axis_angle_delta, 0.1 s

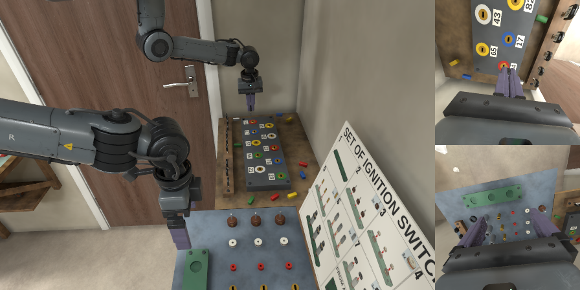R 90 -236 185, 0 0 -100, 0 100 0, 94. L 273 410 87, 0 0 -100, -100 0 0, 6. Base. Camera 211 -603 652, -8 80 -59, 99 2 -10

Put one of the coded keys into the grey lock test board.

right position: 0.0 0.0 0.0
left position: 0.8 1.8 -2.1; rotation: 0.97 -0.23 0.11 0.3; gripper: 0.0
base: 0.0 0.0 0.0
